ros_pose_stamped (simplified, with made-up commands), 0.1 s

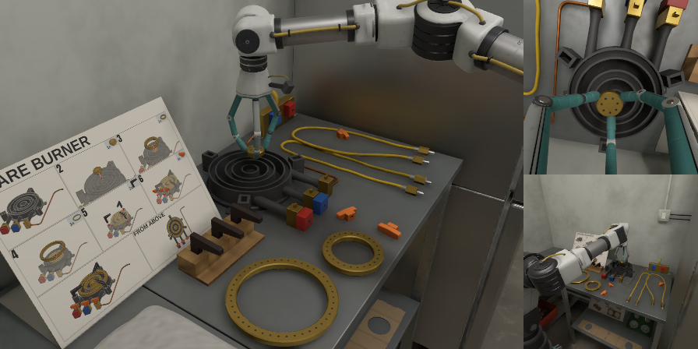R 769 -211 921, -1 -1 -100, 33 95 -1, 37, tips 0 -26 199, 20 12 199, -22 14 199. Base. Camera 175 614 1489, 49 -69 -53, -82 -57 0
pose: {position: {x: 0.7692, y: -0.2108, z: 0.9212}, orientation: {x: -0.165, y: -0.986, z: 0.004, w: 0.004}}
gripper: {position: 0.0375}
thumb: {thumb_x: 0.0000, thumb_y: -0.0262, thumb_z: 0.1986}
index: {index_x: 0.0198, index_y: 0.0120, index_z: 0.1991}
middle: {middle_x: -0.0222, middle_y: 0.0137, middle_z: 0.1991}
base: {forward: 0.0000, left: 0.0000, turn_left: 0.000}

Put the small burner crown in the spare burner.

pose: {position: {x: 0.7771, y: -0.1963, z: 0.8976}, orientation: {x: -0.173, y: -0.985, z: 0.002, w: -0.001}}
gripper: {position: 0.0230}
thumb: {thumb_x: 0.0000, thumb_y: -0.0054, thumb_z: 0.1930}
index: {index_x: -0.0046, index_y: -0.0031, index_z: 0.1894}
middle: {middle_x: 0.0039, middle_y: -0.0025, middle_z: 0.1892}
